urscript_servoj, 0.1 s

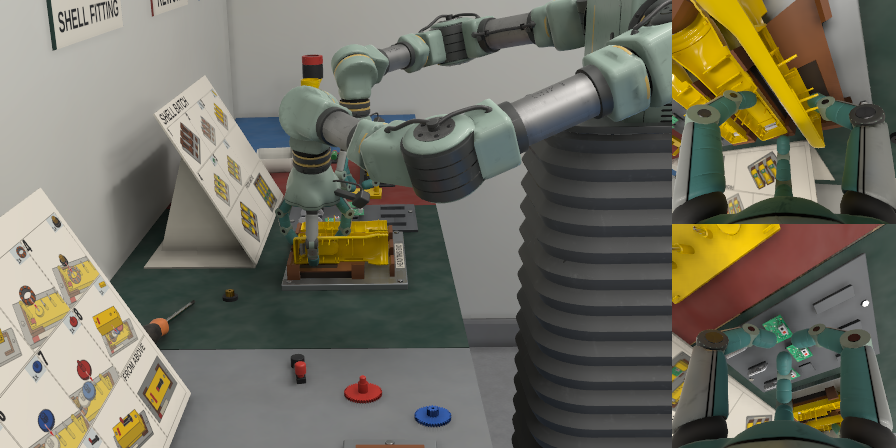R joints 74 49 -84 98 -134 103 76, 500 -288 49, 0 0 -100, -50 87 0, 20, tips 0 -18 133, 16 9 133, -15 9 133. L joints 67 19 -71 79 -137 101 114, 562 35 45, 2 -26 -97, 0 97 -26, 67, tips 0 38 146, 37 -22 147, -37 -22 146. Torso joints 358. Base. Camera 457 1388 519, 5 -95 -31, -100 -4 -3
servoj([1.2913, 0.8620, -1.4613, 1.7112, -2.3344, 1.8022, 1.3338]) # right
rq_move(220) # right
set_thumb([0.000, -0.018, 0.133]) # right
set_index([0.016, 0.009, 0.133]) # right
set_middle([-0.015, 0.009, 0.133]) # right
servoj([1.1759, 0.3269, -1.2321, 1.3716, -2.3925, 1.7553, 1.9907]) # left
rq_move(135) # left
set_thumb([0.000, 0.038, 0.146]) # left
set_index([0.037, -0.022, 0.147]) # left
set_middle([-0.037, -0.022, 0.146]) # left
set_torso([0.358])
set_base([0.000, 0.000, 0.0000])

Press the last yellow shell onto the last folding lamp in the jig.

servoj([1.2919, 0.8602, -1.4617, 1.7072, -2.3334, 1.8024, 1.3314]) # right
set_thumb([0.000, -0.018, 0.132]) # right
servoj([1.1629, 0.3215, -1.2362, 1.3522, -2.3860, 1.7504, 1.9797]) # left
rq_move(130) # left
set_thumb([0.000, 0.042, 0.146]) # left
set_index([0.037, -0.021, 0.146]) # left
set_middle([-0.038, -0.022, 0.147]) # left
set_base([0.000, 0.000, -0.0006])
